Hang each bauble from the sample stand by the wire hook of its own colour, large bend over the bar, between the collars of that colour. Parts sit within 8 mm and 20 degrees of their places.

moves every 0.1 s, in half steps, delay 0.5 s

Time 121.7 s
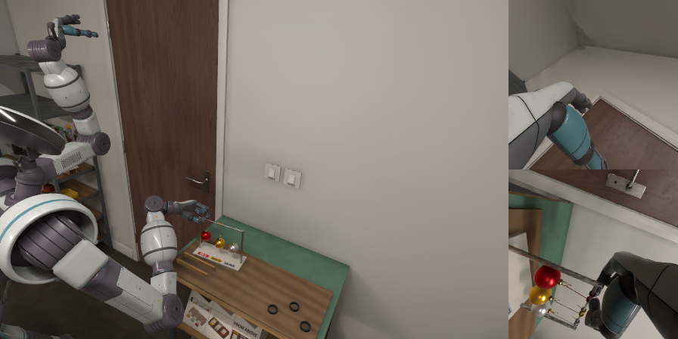C526 R466701530591523467534499594000t525543632i527571636m509555582e440737431 L317506608560488579575541449119t521514652i530370654m506370654e318636582

Rt500491501i499511499m500499507
Rt500494501m500500507
Rt500498501i499503500m500500505
Rm500500504
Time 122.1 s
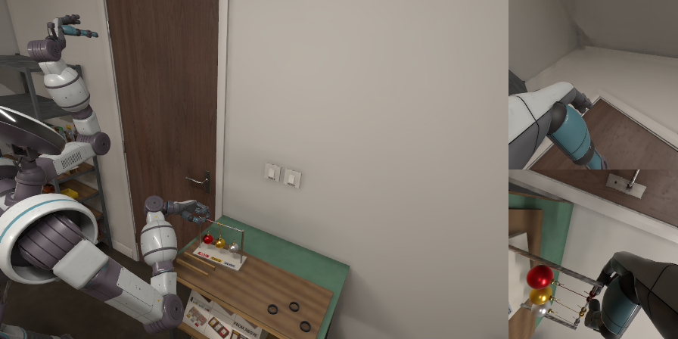C526 R466701530592523467534499594003t524541632i527573636m509555582e440737431 L317506608560488579575541449119t521514652i530370654m506370654e318636582

hold
hold
R500502500
R500504500
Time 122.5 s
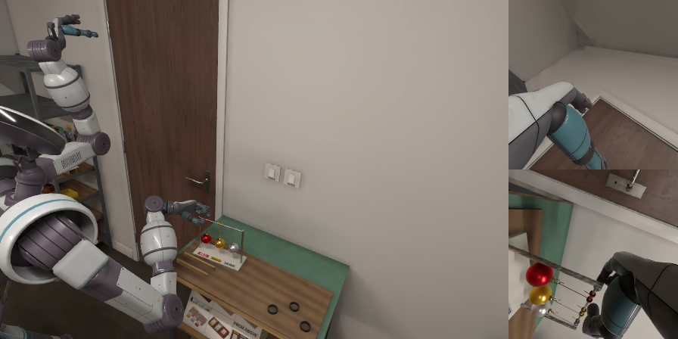C526 R466701530592523467534499594017t524532633i526584635m509554590e440737431 L317506608560488579575541449119t521514652i530370654m506370654e318636582

R500504500
R500504500
R500504500
R500504500
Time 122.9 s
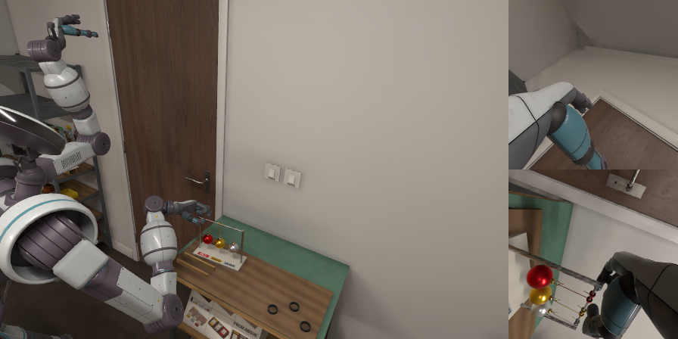C526 R466701530592523467534499594016t524532633i525584635m509554593e440737431 L317506608560488579575541449119t521514652i530370654m506370654e318636582

hold
hold
hold
hold
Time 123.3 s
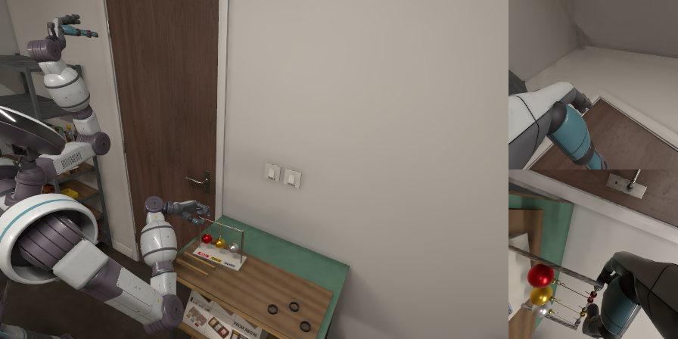C526 R466702530592523467534499594016t524532633i525584635m509554593e440738430 L317506608560488579575541449119t521514652i530370654m506370654e318636582

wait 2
R500502500503500505500
R500502500506500508500
R498502501505500511500
R498502501506500513500
R498502501506500513500
R500502500506500513500
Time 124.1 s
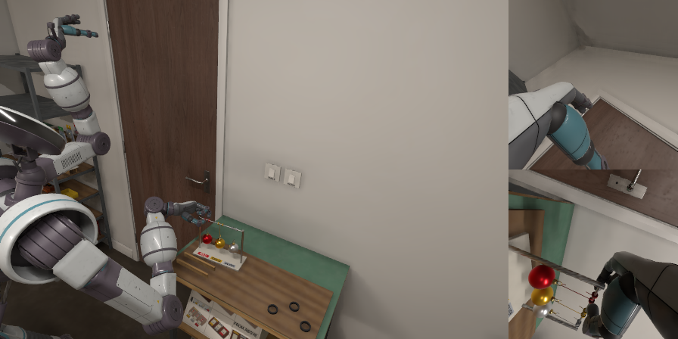C526 R466702530591524467534499594016t524532633i525584635m509554593e440738430 L317506608560488579575541449119t521514652i530370654m506370654e318636582

R500504500505498511500
R501504502505498511500
R498502501506500513500
R498502501506500513500
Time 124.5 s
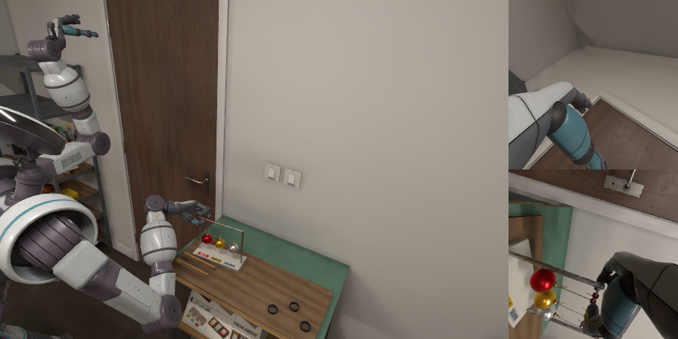C526 R466703530589531468534498594016t524532633i525584635m509554593e438739431 L317506608560488579575541449119t521514652i530370654m506370654e318636582

R498502501508500512500
R500504500507500510500
R502502499505500511500
R500502500505498511500
